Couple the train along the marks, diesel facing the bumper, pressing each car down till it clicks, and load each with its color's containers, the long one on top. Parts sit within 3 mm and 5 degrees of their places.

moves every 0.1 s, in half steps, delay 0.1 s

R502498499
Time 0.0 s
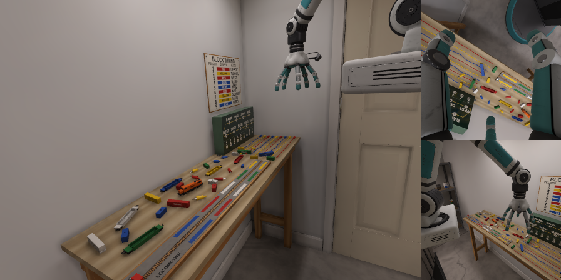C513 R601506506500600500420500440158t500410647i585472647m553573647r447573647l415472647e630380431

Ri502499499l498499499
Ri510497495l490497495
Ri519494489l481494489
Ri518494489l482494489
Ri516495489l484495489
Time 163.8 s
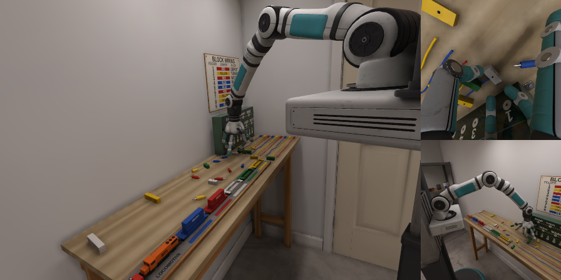C513 R529580529497600510425492565047t500468646i607465634m519525646r481526647l388464630e564449454

hold
R502510499495498504500m499501501
R502522496492494506500
R502528496494496505500
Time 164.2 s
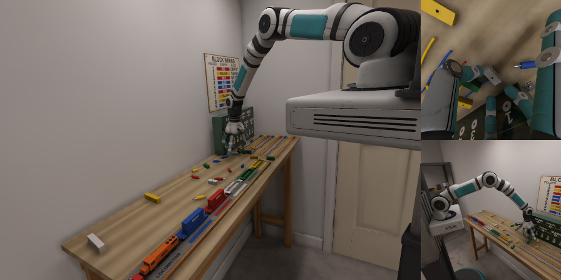C513 R529581529495600508424491564048t500468646i607465634m519525647r481526647l388464630e564450455

R500522497497498502500t500501500i506498495m498499500r501499500
R500514497t500505500m497495499r503496500
R503506498m497495499
R502500499t500505500m497495500r503496500
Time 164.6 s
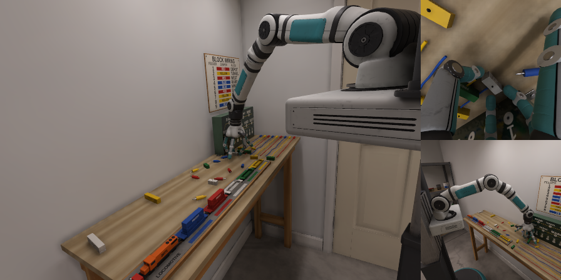C513 R529586529494600505423492563043t500471646i610464632m517524647r483524647l388464630e564454457

R502498499t500505500m497496500r503496500
Rt500504500m497496500r503496500
Rt500505500m497496500r503496500
Rt500501499m499499499r501499499
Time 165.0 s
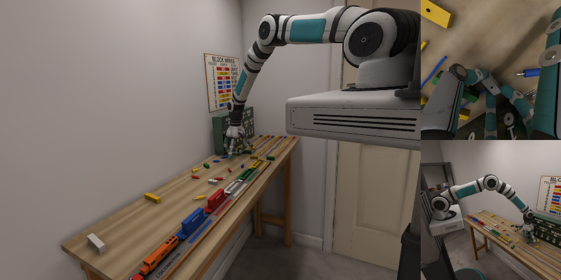C513 R529586529494600505423492563033t500476647i611464631m514519647r485520647l388464630e564455457

Rt500501499i499500500m498499499r501499499l501500501
Ri499500501m498499498l502501502
Ri499500501r502499499
R500498497l502501502
hold
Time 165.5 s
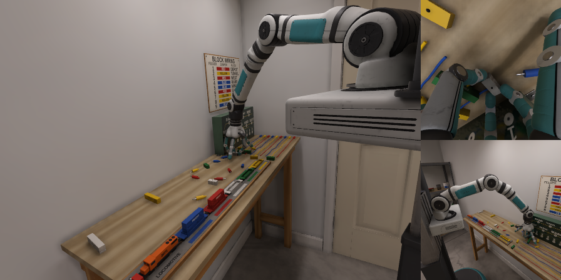C513 R529586529494600505423492563032t500476646i609464633m514519646r485519647l389464631e564455457

hold
Ri499500501l501500501
Rr502500499
hold
R502490499
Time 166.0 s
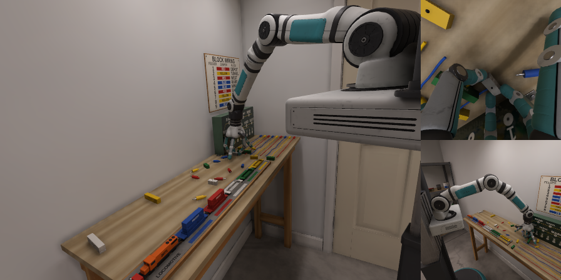C513 R529586529494600505423492563032t500476646i609464633m514519646r485519646l391465633e564454457

R502472499m499499500
R499458478500508500500
R496454444498524501500
R492460410497538500500m498499499
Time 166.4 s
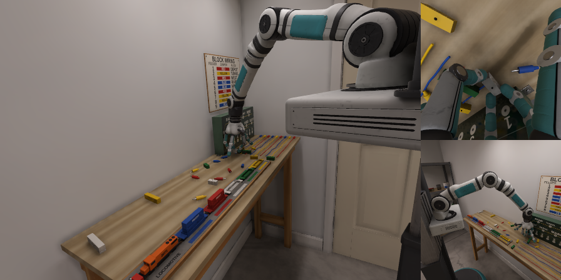C513 R528580526494600506426492567033t500476646i609464633m515519647r486520646l391465633e565450455

R490472391499546498500
R487484383499548498500
R488490381497550500500
R488494381497550500500
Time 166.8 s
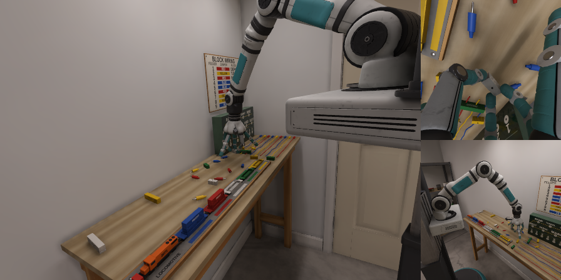C513 R526575503496600507452492587032t500476646i609464633m515519646r486520646l391465633e562434445

R490496379497550500500
R490496379499550498500
R490496379499550498500
R488498381500550500500
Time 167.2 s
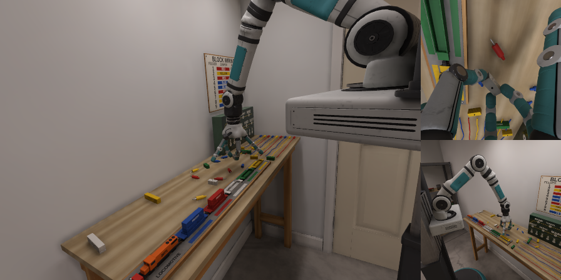C513 R523574474500600507491493599032t500476646i609464633m515519646r486520646l391465633e556423431

R488500381500552500500
R490502379500552500500
R491502381500552500500
R490504387501550502500
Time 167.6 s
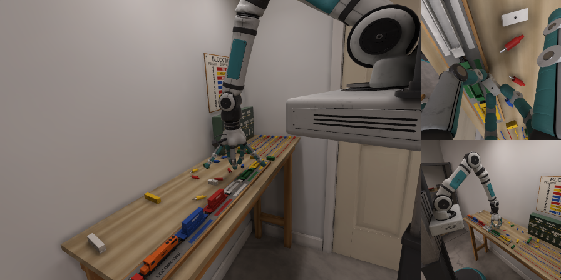C513 R520575449503600507528492596032t500476646i609464633m515519646r486520646l391465633e550419419

R491508395501548502500m497499499
R495514417500536500500
R498520452500522500500
R500518480
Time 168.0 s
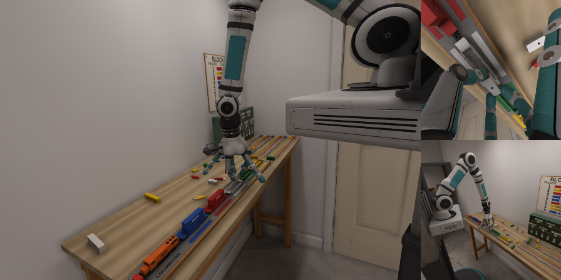C513 R518577432505600508551491586032t500476646i609464633m514519646r486520646l391465633e545418411

R503508493
hold
hold
hold
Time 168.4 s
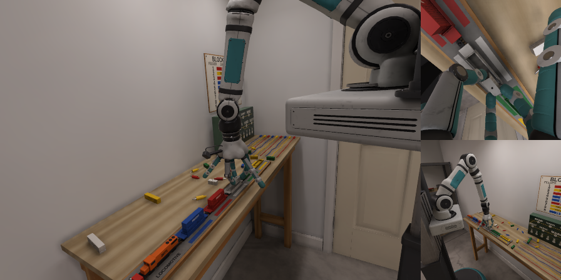C513 R518579430505600507553491585032t500476646i609464633m514519646r486520646l391465633e543420411

hold
hold
R504500502r501500500
hold
R503498500
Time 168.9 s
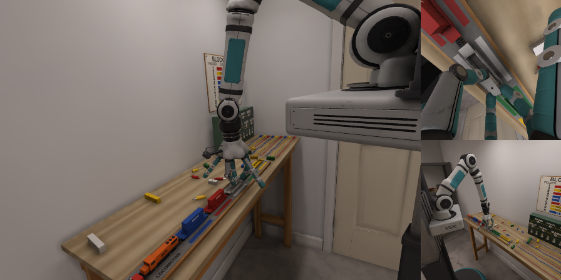C513 R518579431505600507553491585033t500476646i609464633m514519646r485520646l391465633e543420411

hold
Rm498499499
R502500499497496502500
R501502502494494502500
R501506502494494502500
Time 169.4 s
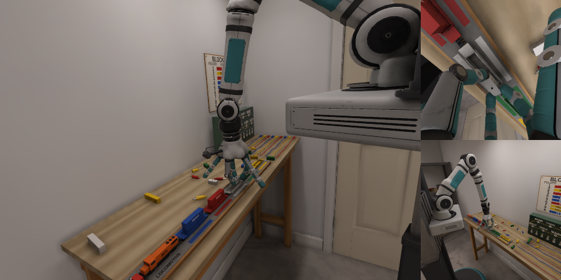C513 R518579431504600506552492585033t500476646i609464633m514519646r485520647l391465633e543420411

R503510500498498501500
R503512500
R503508500m499499500
Rr501500500
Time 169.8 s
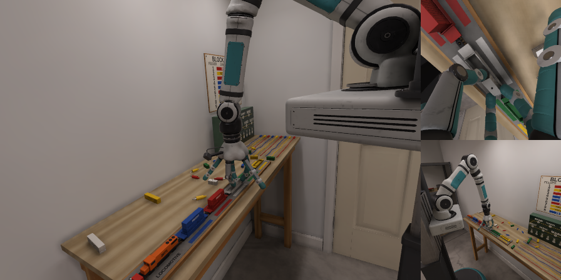C513 R518582431504600505550494586032t500476646i609464633m513519646r485520647l391465633e542422413

Rt500499500m501500500r500501500
Rm501501500
Rt500499500m501502500
Rt500498500m502502501r500502500
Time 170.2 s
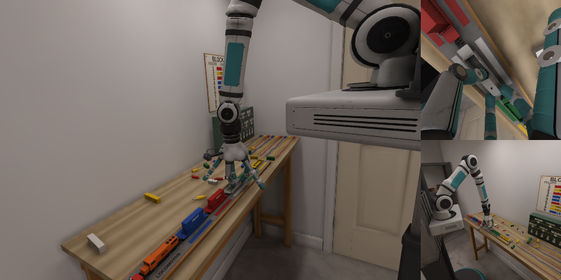C513 R518582431504600505550494586034t500475646i609464633m514519645r484520647l391465633e542422413

Rt500496500m503504501r498504500
Rt500495500m505506501r497505500
Rm505507501
Rm505507502r499502500
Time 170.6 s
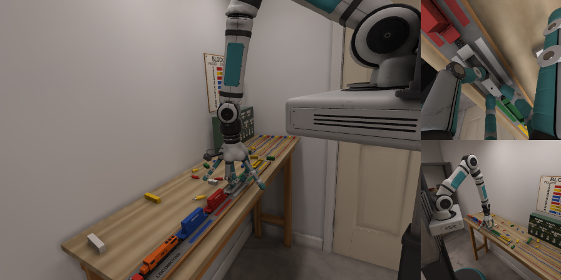C513 R518582431504600505550494586039t500472646i609464633m515520645r483523647l391465633e542422413

Ri502500498m501502501l498499498
Ri503499497l497499497
Ri504499497m499499500
Rl497499497
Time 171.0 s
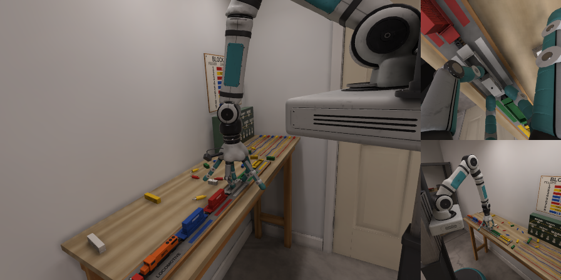C513 R518582431504600505550494586046t500470646i608465633m519526647r481525647l390464632e542422413

Rl496499496
R503496500
R503482500500498500500i501500499
R500468500500492500500t500501500i501500499m499498500r501499500l497499497
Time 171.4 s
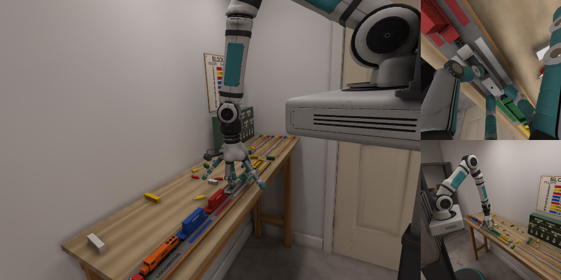C513 R518581431504600505550494586046t500470646i612463630m518525647r481525647l390464632e542422413

R494466505497464500500t500504500m497495500r503496500
R485474511495434496500r505493500
R482484516495416496500t500504500m497495500r503496500
R481492514495410496500t500504500m496495500r503496500
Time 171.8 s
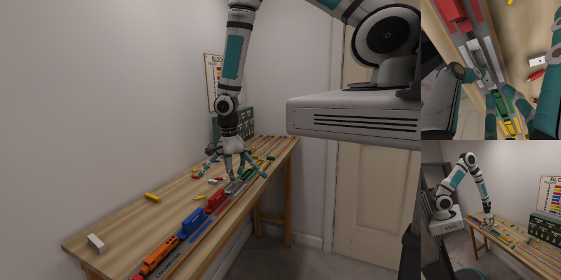C513 R516575433504600504519496598037t500473646i613463629m516521647r484521647l390464632e546418411

R479494515493406497500t500504500r503497500
R479494515492404496500t500501500m499499499r501499500
R480496517493404497500t500502499i498501502m498498499r502498499l499500499
R479498515494404499500t500502500i501500500m499499500r501499500l497499497
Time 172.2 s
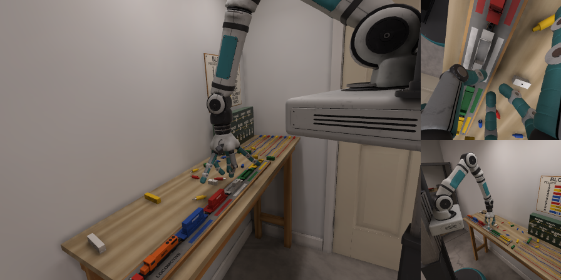C513 R511575436505600501452501588029t500477646i613463629m513518647r487518647l390464632e545419413

R479498515494402499500t500502499i498500502m498498499r501498499l498499498
R477498516492402499500t500501500i496501503l499500499
R479498515492402499500t500500501i499500500m500501500r500499500l497499497
R477500516493402500500t500501500i501500499m500499500r501499500l498499498
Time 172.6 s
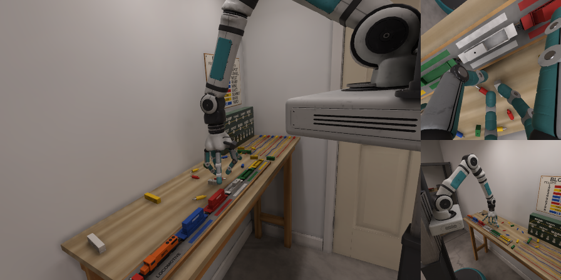C513 R506575439505600499406505534025t500479646i609464633m511516646r488517646l391465632e544421414

R480500517493400500500i503499498l499499499
R480502517493400500500t500501500m501501500r500501500l496499496
R479504515492400503500t500500501i504499496m501501501l497499497
R479508515492402503500
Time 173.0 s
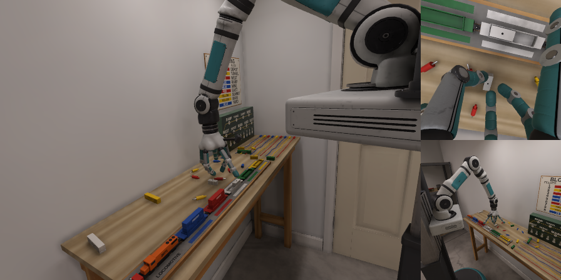C513 R501575443506600498407505463025t500480646i610464632m512516646r488516646l390464631e542424416

R482512516492408503500l497499497
R487518512494434502500
R494522505497464502500
R500516500498484501500
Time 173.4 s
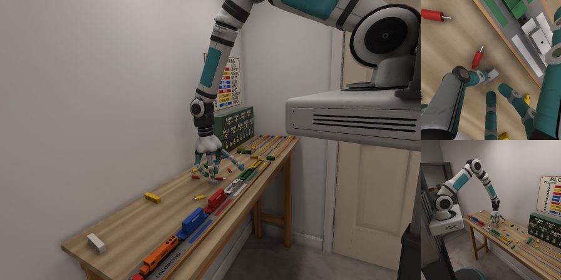C513 R497579445506600496442500419026t500479647i612464629m513517647r488517646l389464631e539429419

hold
hold
R504508499
R504518499
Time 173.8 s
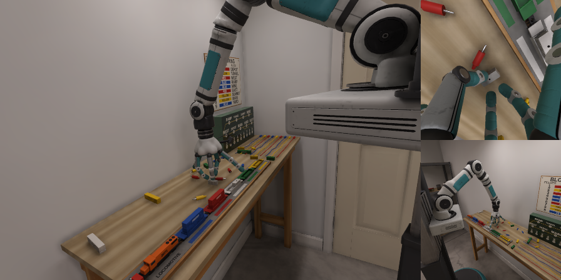C513 R497580445506600496445500416026t500479647i612464629m513517647r488517646l389464630e538431419

R503522500501498502500
R501518502t500502500m498498500r500499501l499500499
R502512499500500500500t500506500m496495500r502496501
R503506498
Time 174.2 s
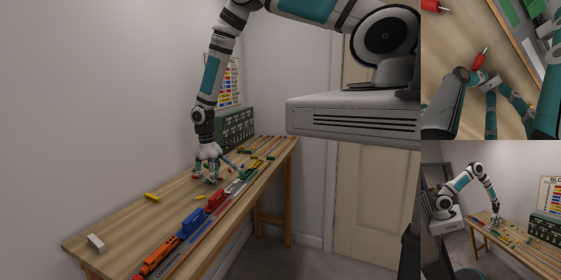C513 R497585446506600496446500416023t500481647i612464629m511516647r488517647l389464631e536434421

Rt500506500m496495500r504495500l498499498
R503498500t500506499m496495499r504495499
Rt500501499m499499499
Rt500503498i499500501m498497498r502497498l499500499
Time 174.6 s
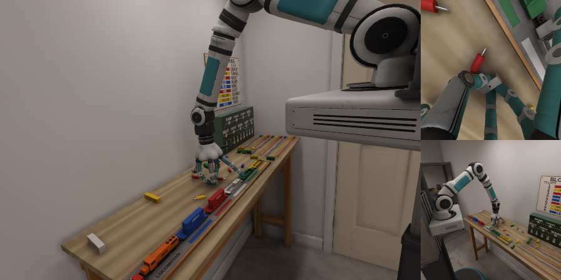C513 R497586445506600496446500416015t500485648i612464629m509513648r491513648l389464631e536434421

Ri496501503l501500501
Ri496501504r501498498
R502496499i496501504m499497498l501500501
R502484499i496501503
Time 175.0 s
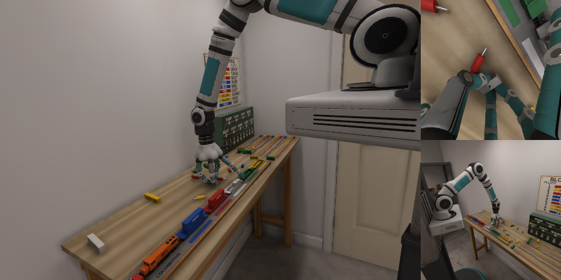C513 R497586445506600496446500416015t500485647i609464632m509512647r491513647l390464632e536434421

R503468498500504500500i499501501r500498499l501501501
R512454489501524502500
R521450478503546500500t500504498i499500501
R529460465503568500500
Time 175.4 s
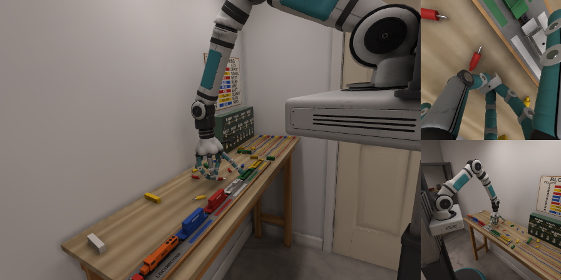C513 R498579444505600496436500423015t500485647i608465633m509512647r490513647l391465633e538430419

R534476458501584502500i499500501m500497499l501500501
R537488456501592502500
R536494454500592500500i502500499
R538496453498592501500
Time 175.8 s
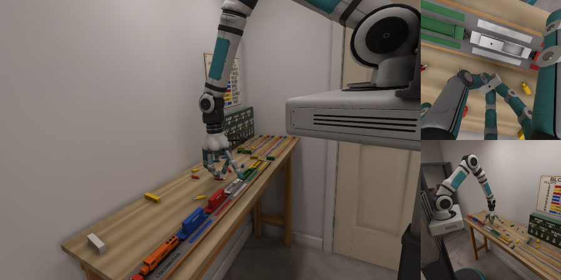C513 R505574435502600496403501474015t500485647i607465634m509512647r490513647l392465633e543421414

R536498454498592501500
R534500458497586502500
R529504465496574501500
R521508478497550500500
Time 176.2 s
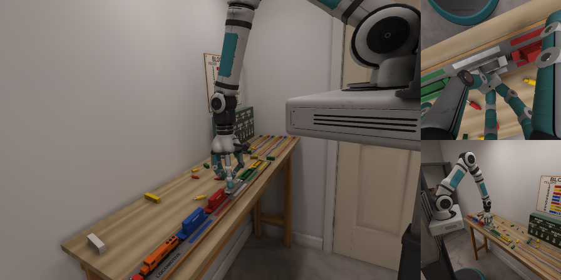C513 R512575425497600494410500543015t500485647i606466635m509512647r490513647l392465634e546417410

R512512489497526500500
R506508495
R503502498500502500500
hold
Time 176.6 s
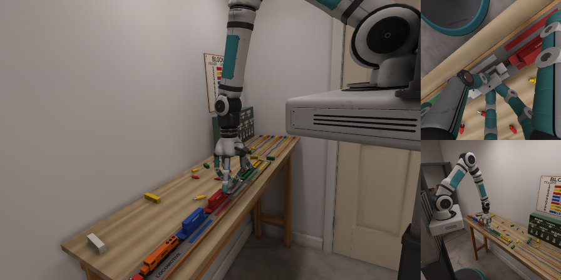C513 R513577424497600494415501553015t500485647i606466635m509512647r490513647l392465634e545418411

hold
R500502497500502500500
R498506497499504498500
R499508498499504498500
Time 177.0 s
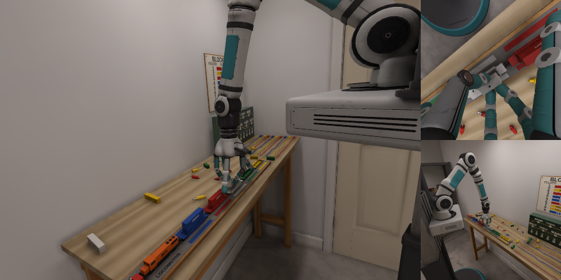C513 R513577423497600494416501554015t500485647i606466635m509512647r490513647l392465634e545418410

R503508500500502500500
R505506504
R505506504
R504508502
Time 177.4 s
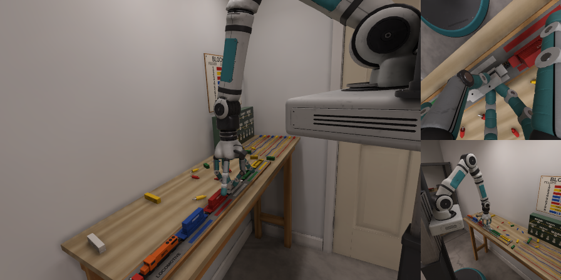C513 R513579424497600494417501556015t500485647i606466635m509512647r490513647l392465634e544420411

R504510499
R503508498
R500506497t500503498m500498499
Rt500501500i501500499m500499500r500499500
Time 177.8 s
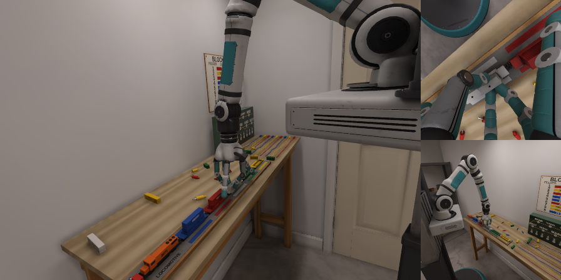C513 R513581424497600494417501556015t500485647i606466635m509512647r490513647l392465634e542421412

Rt500499500i501500500m500501500r500501500
Rm501501500
Ri501500499m501501500r499502501
Rt500499500m501501500
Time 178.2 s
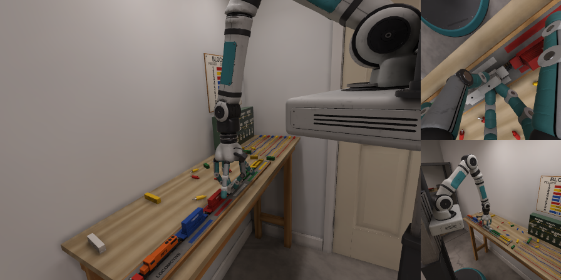C513 R513581424497600494417501556017t500483648i606466635m509513647r490513646l392465634e542421412

Rt500497500m502503500r498504501
Rt500495499m503504500r497506501
Rt500497499r496507501
Rr496507501
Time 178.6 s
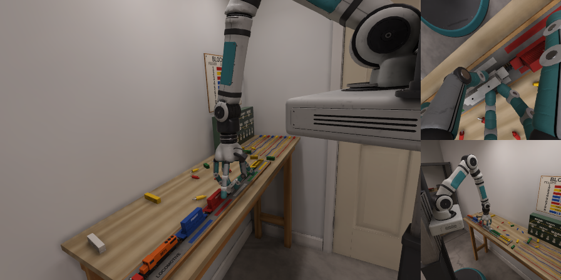C513 R513581423497600494417501556023t500479647i606466635m511516647r489515646l392465634e542421412

hold
Ri503498497r500499500l498499498
Ri505498496r502497500l497499497
Ri505498496m500499500l496499496
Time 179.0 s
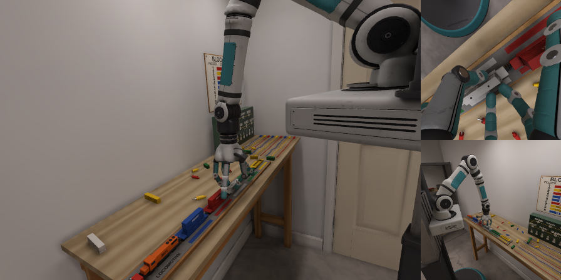C513 R513581423497600494417501555029t500479647i608465634m513517647r486519647l392465633e542422412

Rt500501500i504499497
R503494500i502499498
R502480499
R494464495500496500500t500499500m500501500
